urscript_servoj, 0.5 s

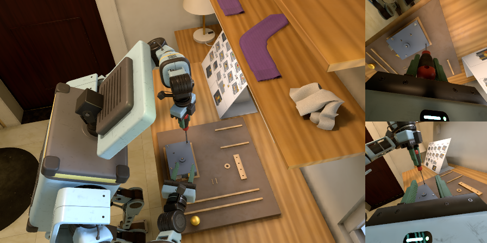R joints 93 71 -78 144 -143 2 -143, 387 -79 206, 33 94 -6, 94 -33 0, 46. L joints 130 35 -77 116 105 -103 -136, 418 126 212, 0 0 -100, 64 77 0, 33. Torso joints 360. Base. Camera 370 -632 1152, 3 63 -78, 99 -14 -7
servoj([1.6247, 1.2399, -1.3652, 2.5075, -2.4992, 0.0403, -2.4997]) # right
rq_move(148) # right
servoj([2.2716, 0.6105, -1.3518, 2.0266, 1.8393, -1.7929, -2.3689]) # left
rq_move(179) # left
set_torso([0.360])
set_base([0.000, 0.000, 0.0000])

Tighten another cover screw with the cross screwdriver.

servoj([1.6312, 1.2405, -1.3663, 2.5087, -2.4967, 0.0417, -2.4982]) # right
servoj([2.3030, 0.6137, -1.3694, 2.0231, 1.8536, -1.7842, -2.1790]) # left
rq_move(208) # left
set_torso([0.358])
